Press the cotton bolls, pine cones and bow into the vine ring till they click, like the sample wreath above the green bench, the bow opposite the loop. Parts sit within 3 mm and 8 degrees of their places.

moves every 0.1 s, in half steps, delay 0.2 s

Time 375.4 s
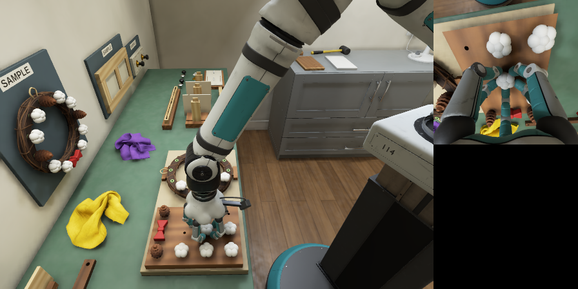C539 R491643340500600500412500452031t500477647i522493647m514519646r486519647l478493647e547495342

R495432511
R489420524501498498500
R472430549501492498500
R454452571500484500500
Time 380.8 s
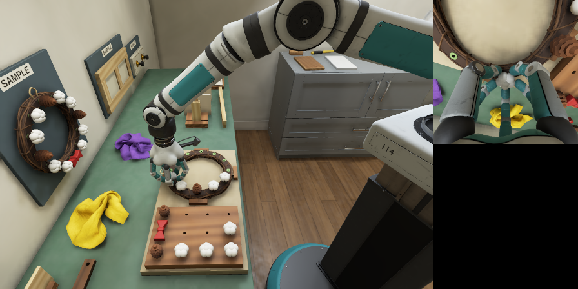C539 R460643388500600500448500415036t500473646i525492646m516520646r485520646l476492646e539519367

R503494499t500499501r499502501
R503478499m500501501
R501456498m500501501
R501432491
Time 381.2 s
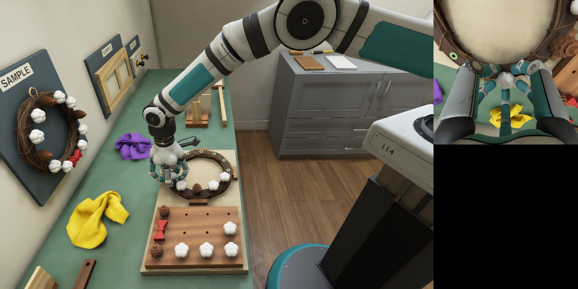C539 R460642388500600500448500415042t500470646i528491646m517523646r483523646l473491646e539518367

R502418479t500502500i500500501r501499501l500500501
R503424453i500501500m499499499r501499499
R504440427t500506498i493503498m495493497r505493497l507502498
R503464407501502498500t500502500i499501500m499499500r501499500l501500500
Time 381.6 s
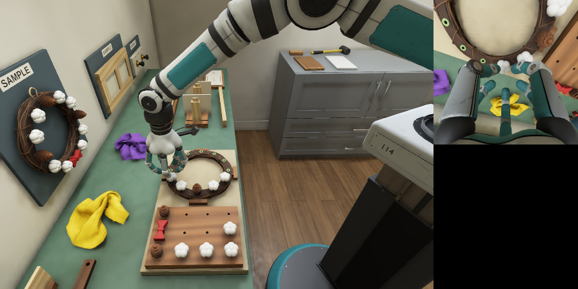C539 R460628385499600500448500415042t500471647i528491647m518524647r483523647l472491646e542510365

R501482399500504500500t500502499i497501499m499499500r501498500l503501499
R502494397498504499500t500507497i491503496m495493497r505493496l510503496
R501496399t500501500i499500500m499500500r501499500l501500500
R501498399500502500500t500498501i502499501m501501501r498502501l498499501
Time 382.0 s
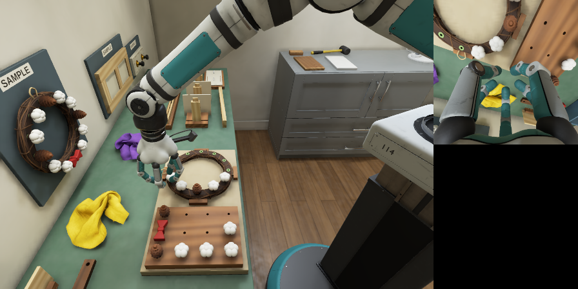C539 R460622366499600500447500415035t500474646i525492646m515521646r485520646l475492646e544502356

R502498397500504500500i505498503
R502498397
R502500402497502501500m501501501
R501504416
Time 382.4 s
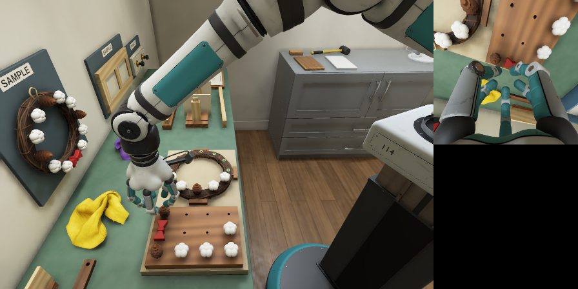C539 R460622344500600501445500417035t500474646i525492646m515520646r485520646l476492646e544501346

R501508431500502500500
R502512455
R502512475
R502508489
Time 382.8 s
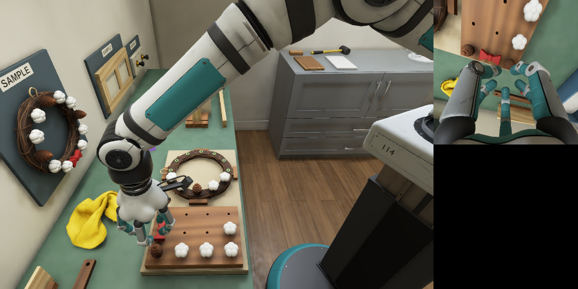C539 R460623326500600500444500417037t500474646i525492647m516521647r484521646l475492646e544502337

hold
hold
hold
hold
R501498503
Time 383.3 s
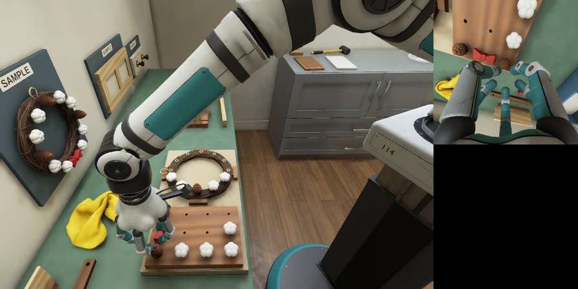C539 R460625324500600500444500417037t500474646i525492647m516521647r484521646l475492646e543504335

R501498506
hold
hold
hold
R502524501
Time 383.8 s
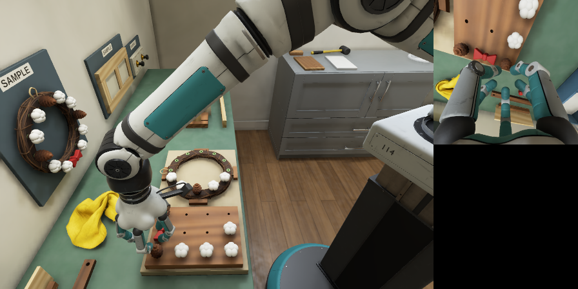C539 R460625325500600500444500417037t500474646i525492647m516521647r484521646l475492646e543504335

R502552501
R501572503
R502572501
R503556502499500502500
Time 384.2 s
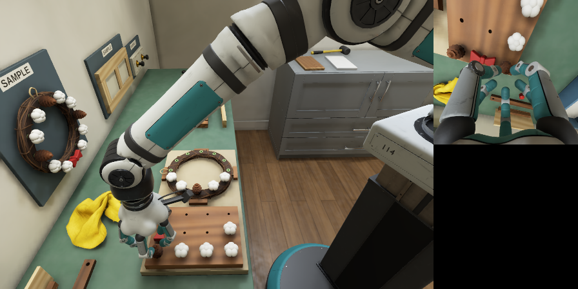C539 R459632325500600500444500417037t500474646i525492647m516521647r484521646l475492646e541507335

R503534502t500501500i498500500m499499500r501500500l500500501
R502516501t500504500i495501500m497496500r503497500l504501500
Ri495502500
Rt500504500i495502500m497496500l505502500
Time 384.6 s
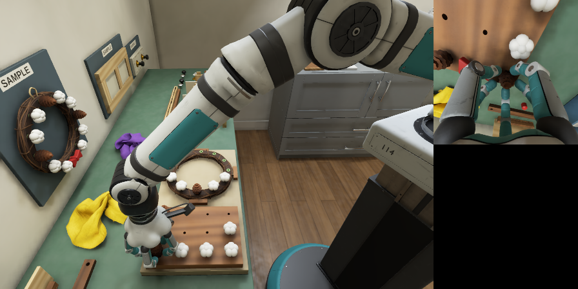C539 R460643325500600500444500417036t500474646i525492647m515521647r485521646l475492647e538515335

Rt500504500i495502500m497496500r502497500l504502500
Rt500504500i497501499m499499499r502497500l504502500
Rt500501500m499498499r500499500l501500500
R502496501t500506496i489504494m493490494r506492495l510503494
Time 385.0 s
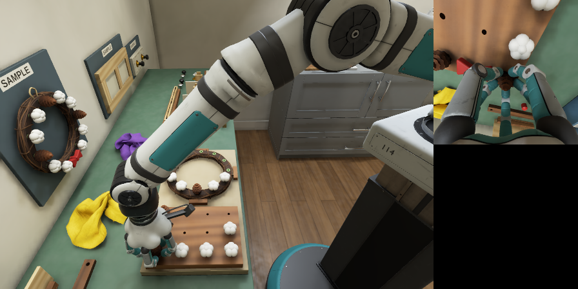C539 R459643325500600500444500417028t500478647i520493648m513518648r487518647l479493647e538516335

R502480501t500513492i480506488m487482488r511485489l519506488
R503456502t500515491i478507486m486481486r513482487l522507486
R502432511i479507487m486482487r512483488
R502422526t500514493r512484489l521506488
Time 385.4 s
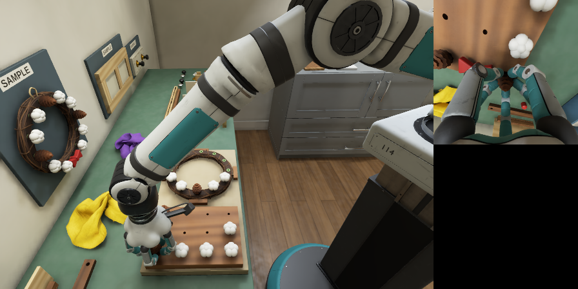C539 R459641325500600500444500417025t500480646i519494646m512516646r488517646l480494646e538515335

R499430555500506500500
R498450581500510500500
R497476600498516499500
R498492605499520497500
